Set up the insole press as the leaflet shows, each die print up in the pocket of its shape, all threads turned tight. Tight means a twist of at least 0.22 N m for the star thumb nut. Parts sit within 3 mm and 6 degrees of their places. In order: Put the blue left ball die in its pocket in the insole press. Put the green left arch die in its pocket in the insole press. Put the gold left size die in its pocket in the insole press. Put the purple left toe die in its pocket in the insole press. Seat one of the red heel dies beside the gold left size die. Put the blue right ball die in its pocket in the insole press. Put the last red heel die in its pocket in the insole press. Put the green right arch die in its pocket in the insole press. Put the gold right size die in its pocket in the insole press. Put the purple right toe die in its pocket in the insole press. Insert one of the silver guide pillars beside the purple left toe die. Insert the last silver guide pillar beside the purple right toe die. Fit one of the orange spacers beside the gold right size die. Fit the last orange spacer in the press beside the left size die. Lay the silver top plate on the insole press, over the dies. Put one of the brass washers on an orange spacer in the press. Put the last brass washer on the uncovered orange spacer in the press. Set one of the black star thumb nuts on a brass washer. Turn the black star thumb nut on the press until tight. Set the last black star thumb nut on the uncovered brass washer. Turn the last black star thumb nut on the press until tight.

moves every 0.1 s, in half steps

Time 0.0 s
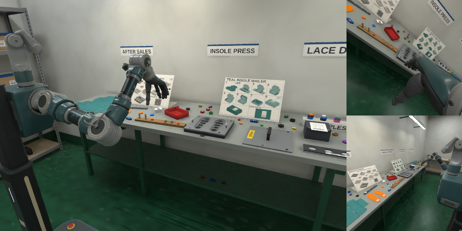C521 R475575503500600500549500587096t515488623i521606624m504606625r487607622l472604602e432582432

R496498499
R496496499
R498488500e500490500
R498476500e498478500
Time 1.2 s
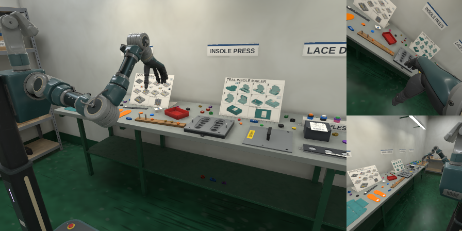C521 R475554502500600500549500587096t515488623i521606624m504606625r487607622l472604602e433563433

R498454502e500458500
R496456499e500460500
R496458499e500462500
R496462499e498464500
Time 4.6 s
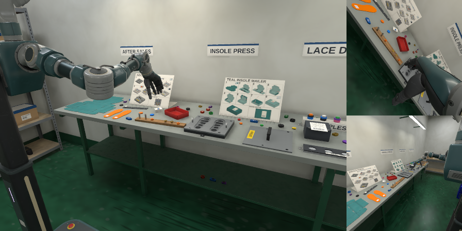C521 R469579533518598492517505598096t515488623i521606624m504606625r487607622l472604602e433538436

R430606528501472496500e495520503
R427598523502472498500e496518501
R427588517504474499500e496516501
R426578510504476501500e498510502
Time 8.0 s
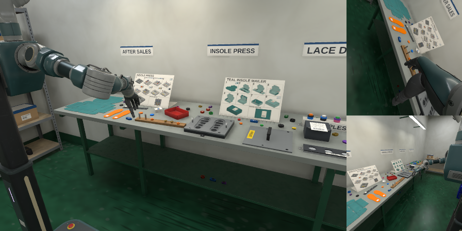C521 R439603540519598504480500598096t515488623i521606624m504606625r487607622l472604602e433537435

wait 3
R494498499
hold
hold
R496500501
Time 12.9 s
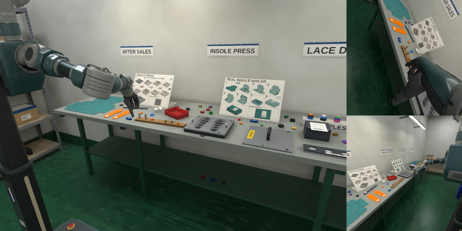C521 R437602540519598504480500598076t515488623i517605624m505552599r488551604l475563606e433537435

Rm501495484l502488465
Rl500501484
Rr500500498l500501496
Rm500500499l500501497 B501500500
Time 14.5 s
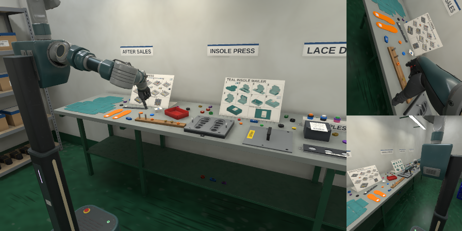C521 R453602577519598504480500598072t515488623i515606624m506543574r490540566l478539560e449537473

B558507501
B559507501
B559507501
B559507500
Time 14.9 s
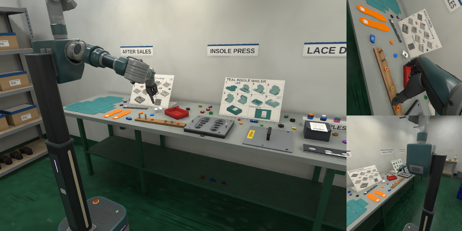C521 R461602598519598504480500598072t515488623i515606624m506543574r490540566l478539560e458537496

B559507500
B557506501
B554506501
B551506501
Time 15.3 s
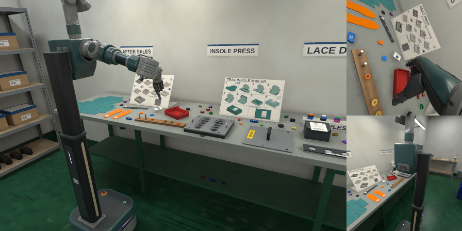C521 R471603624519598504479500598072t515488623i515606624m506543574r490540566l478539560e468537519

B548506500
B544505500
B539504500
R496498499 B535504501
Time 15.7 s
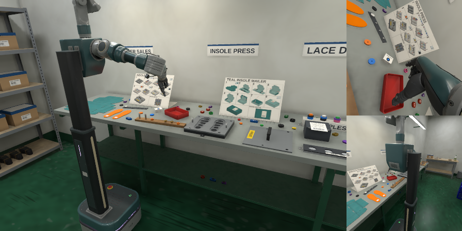C521 R478603642519598504479500598072t515488623i515606624m506543574r490540566l478539560e475537536

B529503501
B524503500
B517502500
B511501500
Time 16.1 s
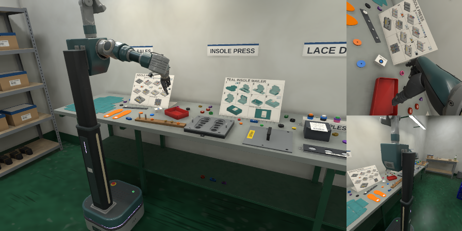C521 R482603652519598504479500598072t515488623i515606624m506543574r490540566l478539560e479537546

B505500500
hold
hold
hold
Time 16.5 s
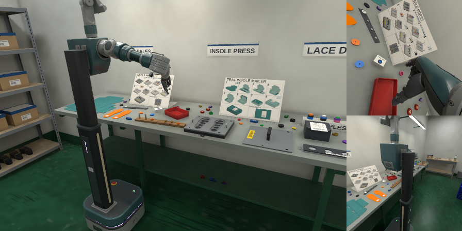C521 R483602652519598504479500598072t515488623i515606624m506543574r490540566l478539560e480537547

hold
hold
hold
hold
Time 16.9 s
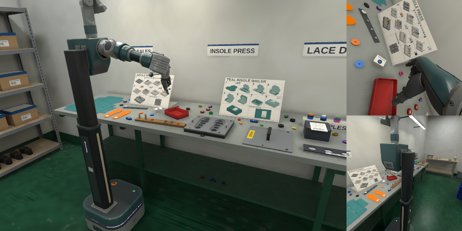C521 R483602653519598504479500598072t515488623i515606624m506543574r490540566l478539560e480537548

R479508493500488500500
R456518484500472502500
R426528472497452505500
R405536465496436507500t500503501i500498501e511472506
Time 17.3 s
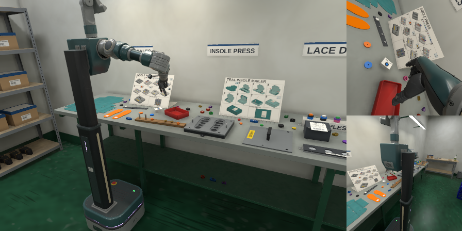C521 R475606649516598507461500592072t515488623i515606624m506543574r490540566l478539560e480534547

R394538462494426507500t500508502i500492502e506502510
R390538461495424505500t500511501i500488501e492546507
R387536465495422505500t500512500i500489500e484576509
R388538469494420507500t500510500i500493499
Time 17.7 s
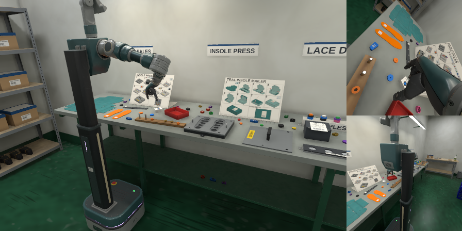C521 R452614642508599510419501559053t515500625i515592626m506543574r490540566l478539560e480541549

R393538476493420505500t500511500i500492500
R396540479493422503500t500512500i500488500
R401540484492422500500t500511500i500489500
R408540488492422500500t500509500i500491500
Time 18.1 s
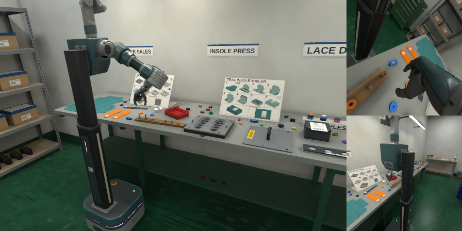C521 R430622638501600507400500505033t515513625i515579626m506543574r490540566l478539560e474562559

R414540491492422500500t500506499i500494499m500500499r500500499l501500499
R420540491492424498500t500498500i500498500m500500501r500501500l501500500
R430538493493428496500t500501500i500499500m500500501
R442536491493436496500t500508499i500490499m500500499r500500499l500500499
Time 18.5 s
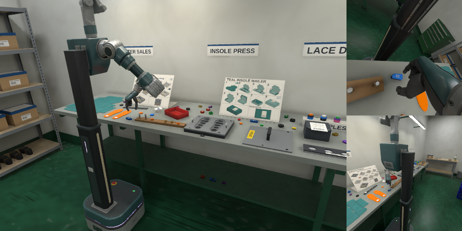C521 R414631636499600502413500452028t515517624i515575625m506543575r490540566l479539560e467578578

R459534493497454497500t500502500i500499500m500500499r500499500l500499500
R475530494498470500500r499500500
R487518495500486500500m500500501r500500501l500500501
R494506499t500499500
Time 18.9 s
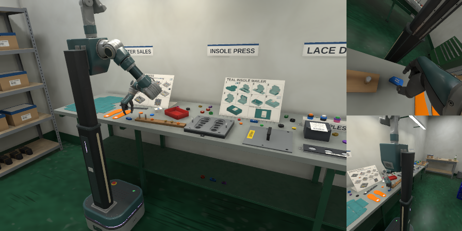C521 R408637635500600500427500431024t515519624i515573625m506543574r490540566l479539560e463583586

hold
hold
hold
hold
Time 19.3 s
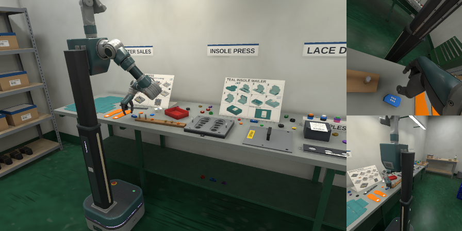C521 R408637635500600500427500431025t515519624i515574625m506543574r490540566l479539560e463583586

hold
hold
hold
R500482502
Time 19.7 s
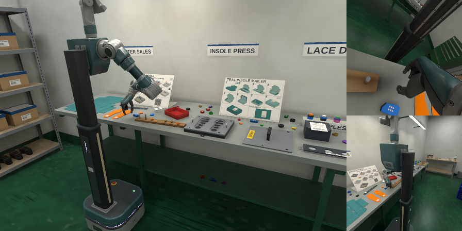C521 R408637635500600500427500431025t515519624i515574625m506543574r490540566l479539560e463583586

R506466511
R520468537
R536482559
R539498566
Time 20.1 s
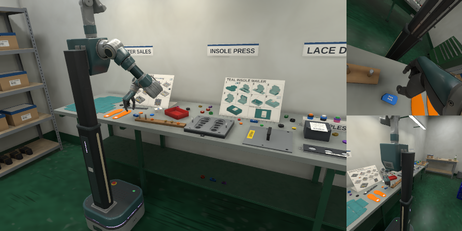C521 R412631642500600501427500431025t515519624i515574625m506543574r490540566l479539560e465582591

R533512554
R519524533
R508530512
R498520502
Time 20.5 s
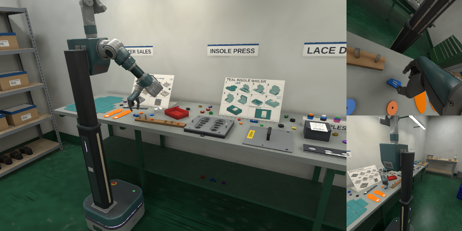C521 R418636650499600500427500431025t515519624i515574625m506543574r490540566l479539560e464582596

R496508499
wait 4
R498498498
hold
R498500498
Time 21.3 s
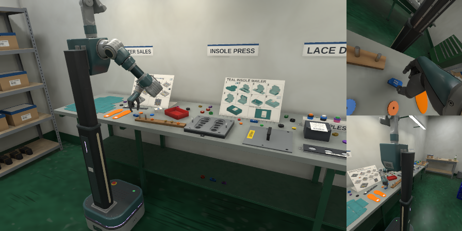C521 R418637650500600500427500431025t515519624i515574625m506543574r490540566l479539560e464582596

hold
hold
hold
R500512502
R503524507
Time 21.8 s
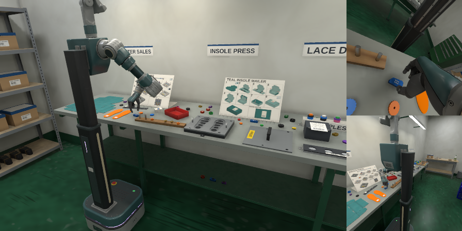C521 R418639650500600500427500431025t515519624i515574625m506543574r490540566l479539560e464582596

R503530505
R502528502
R498528500
R498524500
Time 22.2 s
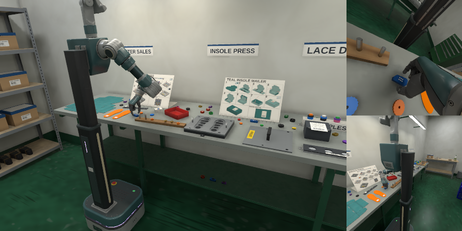C521 R419645651500600500427500431025t515519624i515574625m506543574r490540566l479539560e463584597

R496514499
hold
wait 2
R498500500
R498504500
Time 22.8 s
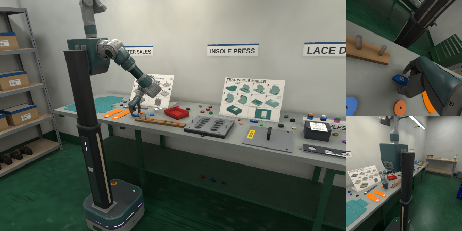C521 R418646651500600500427500431025t515519624i515574625m506543574r490540566l479539560e462584597

R498508500
R498508500
R498508500
R498500500
Ri499501500
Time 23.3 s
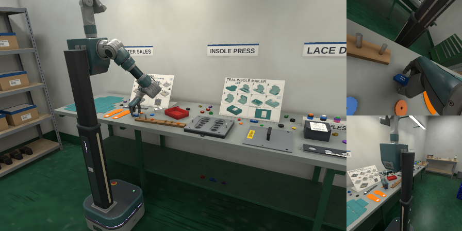C521 R418647651499600500427500431025t515519624i515574625m506543574r490540566l479539560e462584597

hold
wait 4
R496498499
R496496499t500503500i500498500
R498496500t500508500i500492500
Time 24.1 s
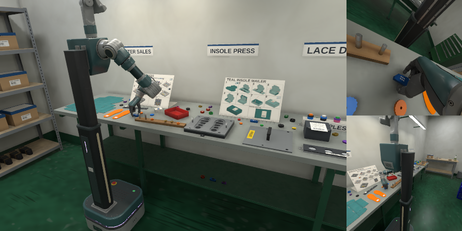C521 R418647651500600500427500431024t515520624i515574625m506543574r490540566l479539560e462584597

Rt500512500i501488500
R498498500t500511500i501489500
Rt500504499i500495499m500500499r500500499l500500499
Rt501508497i501491497m500500497r500500497l500500497
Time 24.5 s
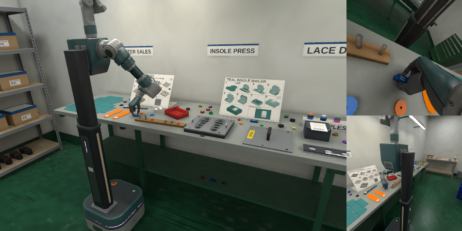C521 R418647651500600500427500431010t515529624i515565625m506543574r490540566l479539559e462584597

Rt501515495i502485495l501500497
Rt501516495m500500497r500500497
R498496500t501516495i502485495m500500497r500500497l501501497
R498478498m500500497r500500497
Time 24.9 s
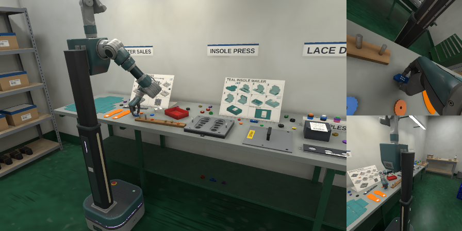C521 R419646651500600500427500431009t515530624i515564625m506544570r490540562l479540556e462584597

R505452497500504500500m500500497r500500497l500500498
R522422493500516500500m500500497r500500497l500500498
R544404487500530500500
R575414476500546500500m500500497r500501498l500501498
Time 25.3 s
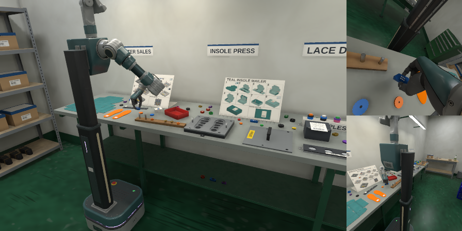C521 R424632649500600501420500440009t515530624i515564625m507544567r491540559l479540553e468579592

R601438469500562500500
R620462467500572500500
R624478468500574500500i503484495m500501498r499501499l500501499
R626490468500574500500
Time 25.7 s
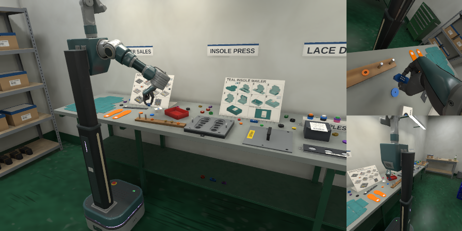C521 R448623642500600500401500484009t515530624i515564625m507544564r490541557l479541552e478564571

R626496466500574500500
R629500465500574498500r500501499
R627502460500574498500
R624502456500574498500e503428447
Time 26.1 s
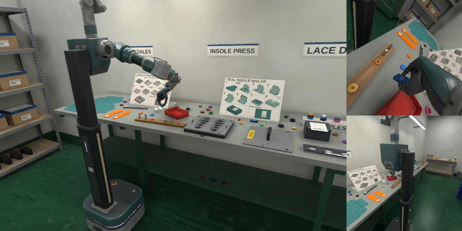C521 R478623633500600500410500544009t515530624i516564625m507545563r490542556l478542551e481547555

R621500453500572498500e503426458
R606498454500566498500e506430473
R593498459500558498500e509430488
R583498459500554500500e499464485
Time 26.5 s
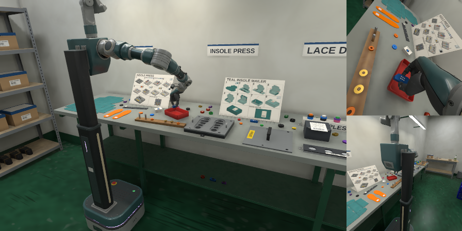C521 R501623624500600500439500580009t515530624i516564625m507545563r490542556l478542551e482531549

R588496456500556500500e479506467
R590498446500560500500
R600496438500568498500
R608496436498574498500e482514478
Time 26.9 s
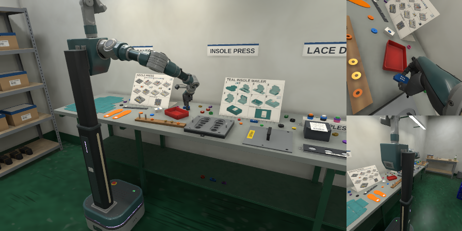C521 R522622612500600500482500598009t515530624i516564625m507545563r490542556l478542551e477534542

R611502434498576500500e490508490
R610506438500576500500e500504502
R596522443500568498500e504512511
R578536454498556498500e509524523
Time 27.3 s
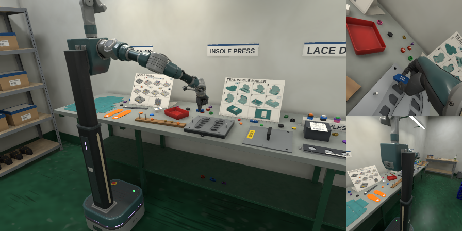C521 R542625600499600500528500596009t515530624i516564625m507545563r490542556l478542551e476535542

R550548468498538498500e507540526
R526550483498522498500e501550525
R508546493500510498500e497552522
R500538498500504498500
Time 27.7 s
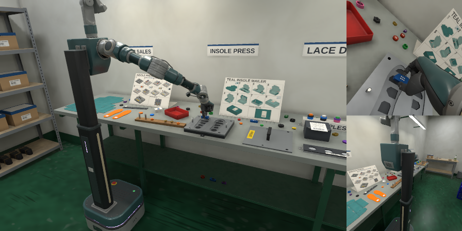C521 R550636596500600500547500588009t515530624i516564625m507545563r490542556l478542551e477543546

R498522500
R496508501
hold
hold
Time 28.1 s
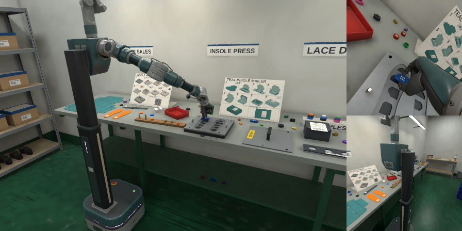C521 R550639596500600500547500588009t515530624i516564625m507545563r490542556l478542551e476547547

Rt503515496r500501499
hold
hold
R496494501
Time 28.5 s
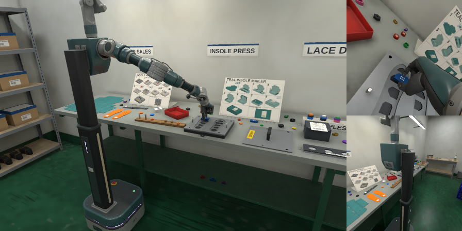C521 R550639596500600500547500588009t517530624i516563625m507545563r490543556l478542551e476547547

hold
hold
hold
R494498499t500516496
R494502499500496500500
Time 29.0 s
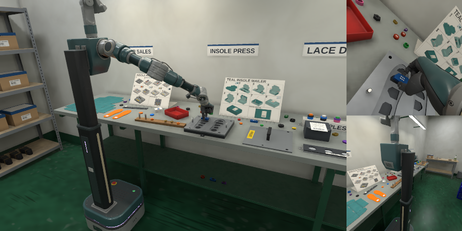C521 R550639596500600500547500588009t517530624i516563625m507545563r490543556l478542551e476546547

R492506498500494500500
R492506498500492500500
R492506498500494498500
R494506501
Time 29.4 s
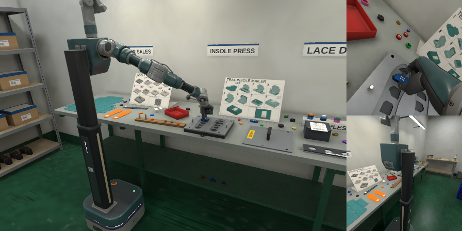C521 R549640596500600500543500590009t516530624i516564625m507545563r490543556l478542551e476549548

R496506499
R496504499
R496504499
hold
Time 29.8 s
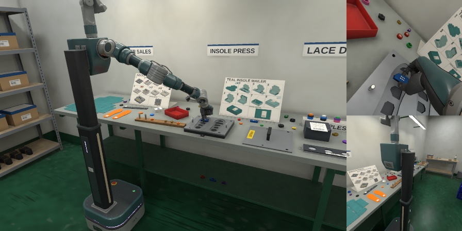C521 R549642596501600500542499591009t516530624i516564625m507545563r490543556l478542551e475551549

hold
Rt501513496i501486496
Rt500506499i500494499
Rt500499500i501500500
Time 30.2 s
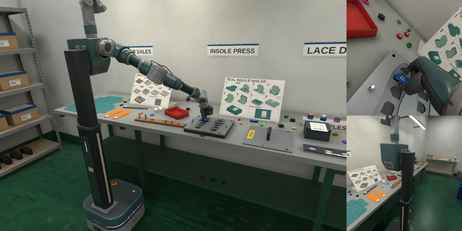C521 R549642596501600500542499591009t516530624i515564625m507545563r490543556l478542551e475551549

Ri501501500
Rt500498500i501501500
Rt500498500i500502500
Rt500497500i500502500
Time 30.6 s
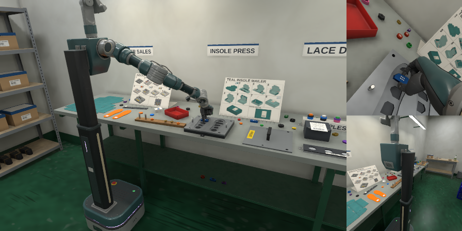C521 R549642596501600500542499591012t516528624i516566626m507545563r490543556l478542551e475551549

Ri500503500
Rt500497500
Ri500502500
R496498499
R493484503
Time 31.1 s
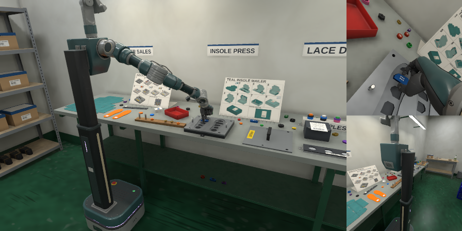C521 R549642596501600500542499591016t516526624i516568625m507545563r490543556l478542551e475551549

R488466508t500496500i500503500m500500501r500500501
R476446527t500495500i500504500m500499505r500499502l500498504
R454438551i499503500m500500506r500498506l500499503
R440444579t500499500m500500506r500499504l501498506e528410502
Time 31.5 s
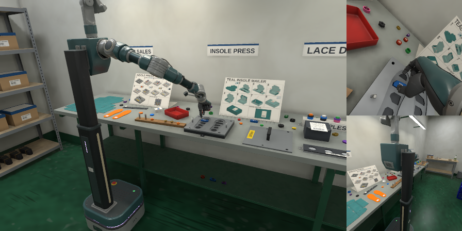C521 R545633601501600500543499590022t516521624i516572625m507544567r490541559l478540554e477539544

R432460594m500500506l501499504
R442476588500502502500m500499505r500500502l501499504
R454484570l500500502
R462484559r500500502
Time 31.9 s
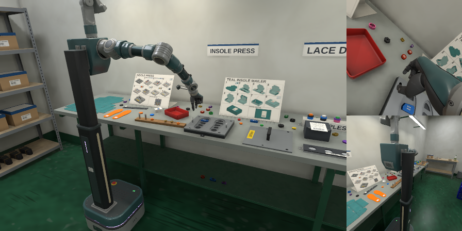C521 R533627620500600500543500590022t516521624i515572625m507543574r490541562l479539559e484523552

R460486559r500500502l500500501
R456486568r500500502
R454484578r500500502
R450478587500500500500
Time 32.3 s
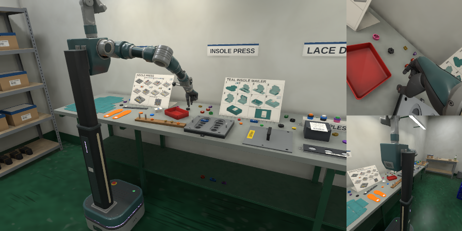C521 R527625632500600500543500590021t516521624i515572625m507543574r490541565l479539560e484529552

R444472596r500499501
R444470594
R449472585
R456478570500498500500
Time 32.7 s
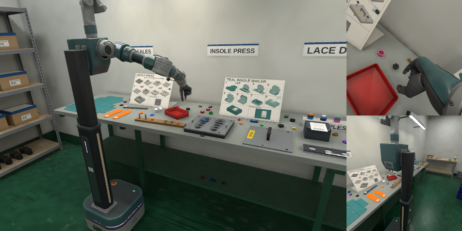C521 R515619654500600500543500590021t516521624i515572625m507543574r490540566l479539560e482544557

R463482557
R469486547
R475488538
R483492523
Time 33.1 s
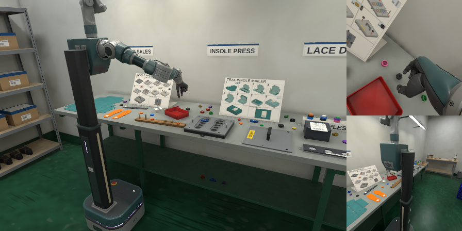C521 R509616665500600500542500591021t516521624i515572625m507543574r490540566l479539560e482552563

R490496508
hold
hold
hold
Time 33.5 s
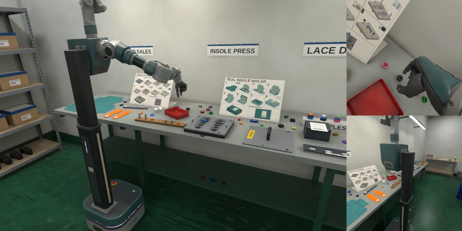C521 R509615666500600500542500591021t516521624i515572625m507543574r490540566l479539560e481553564

hold
hold
R498500500
R498502500
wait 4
